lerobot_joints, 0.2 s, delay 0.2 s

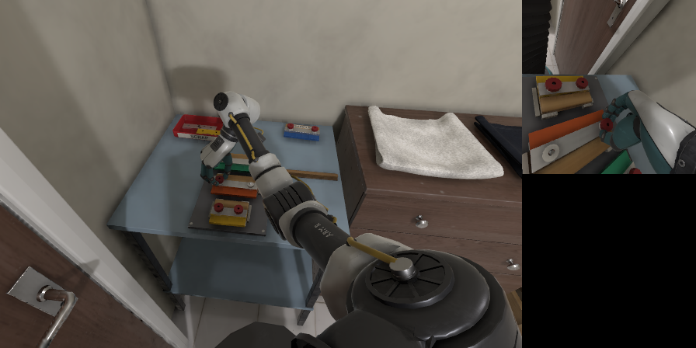R joints 46 21 67 56 -110 -79, 546 -296 57, 0 0 -100, 8 100 0, 19, tips 15 29 124, 24 62 125, 6 63 125, -10 40 65, -21 40 58. Torso joints 358. Base. Head -39 44. Camera 70 -57 611, 53 -45 -72, -63 -77 2
{"j1.pos": 46.3, "j2.pos": 20.6, "j3.pos": 67.2, "j4.pos": 55.6, "j5.pos": -110.5, "j6.pos": -78.7, "grip.pos": 20, "thumb_x.pos": 14.9, "thumb_y.pos": 28.8, "thumb_z.pos": 124.3, "index_x.pos": 23.9, "index_y.pos": 62.4, "index_z.pos": 125.3, "middle_x.pos": 6.5, "middle_y.pos": 63.5, "middle_z.pos": 125.1, "ring_x.pos": -9.7, "ring_y.pos": 40.3, "ring_z.pos": 64.5, "little_x.pos": -21.1, "little_y.pos": 39.5, "little_z.pos": 58.0, "t1.pos": 357.8, "forward.pos": 0.0, "left.pos": 0.0, "turn_left.pos": 0.0, "pan.pos": -39.4, "tilt.pos": 44.2}

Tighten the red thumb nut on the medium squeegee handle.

{"j1.pos": 32.8, "j2.pos": 23.4, "j3.pos": 88.5, "j4.pos": 51.1, "j5.pos": -94.1, "j6.pos": -43.5, "grip.pos": 3, "thumb_x.pos": 16.7, "thumb_y.pos": 48.7, "thumb_z.pos": 118.3, "index_x.pos": 21.9, "index_y.pos": 52.3, "index_z.pos": 122.3, "middle_x.pos": 5.5, "middle_y.pos": 54.5, "middle_z.pos": 121.1, "ring_x.pos": -9.7, "ring_y.pos": 40.3, "ring_z.pos": 59.8, "little_x.pos": -20.9, "little_y.pos": 39.9, "little_z.pos": 54.5, "t1.pos": 357.8, "forward.pos": 0.1, "left.pos": 0.0, "turn_left.pos": 0.0, "pan.pos": -39.3, "tilt.pos": 44.2}
